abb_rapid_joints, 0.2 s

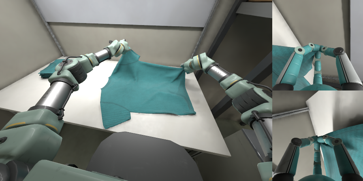R joints 82 28 -74 60 -152 63 68, 819 -253 122, 79 -3 -61, -42 70 -58, 1, tips 0 -9 144, 7 3 143, -8 3 142. L joints 89 26 -84 55 -160 40 58, 872 242 236, 96 0 -26, 26 17 95, 0, tips 0 10 144, 8 4 141, -5 -2 142. Torso joints 263. Base. Camera 108 16 502, 70 14 -70, 19 -98 0
T_ROB_R: MoveAbsJ [81.6,27.9,-74.4,60.4,-151.9,62.7,68.3], vmax, fine, tool0;
T_ROB_R: g_MoveTo 0.8;
T_ROB_R: Set_thumb [0.0,-9.3,143.5];
T_ROB_R: Set_index [7.1,3.4,142.9];
T_ROB_R: Set_middle [-7.5,2.8,142.5];
T_ROB_L: MoveAbsJ [89.0,26.1,-84.0,55.4,-159.9,40.0,58.3], vmax, fine, tool0;
T_ROB_L: g_MoveTo 0.0;
T_ROB_L: Set_thumb [0.0,9.6,143.9];
T_ROB_L: Set_index [8.1,3.9,141.4];
T_ROB_L: Set_middle [-4.9,-2.4,142.2];
Set_torso [263.2];
Set_base [0.0,0.0,0.0];

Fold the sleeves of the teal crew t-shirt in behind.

T_ROB_R: MoveAbsJ [80.9,28.5,-74.8,60.7,-150.7,63.6,67.3], vmax, fine, tool0;
T_ROB_R: g_MoveTo 26.1;
T_ROB_R: Set_thumb [0.0,13.6,127.4];
T_ROB_R: Set_index [-21.2,-12.5,116.9];
T_ROB_R: Set_middle [20.9,-11.9,117.5];
T_ROB_L: MoveAbsJ [91.9,28.7,-87.3,61.9,-152.4,48.4,52.6], vmax, fine, tool0;
T_ROB_L: g_MoveTo 27.4;
T_ROB_L: Set_thumb [0.0,-13.6,127.7];
T_ROB_L: Set_index [-21.6,13.0,117.6];
T_ROB_L: Set_middle [22.5,12.9,116.7];
Set_base [-0.1,0.1,0.0];
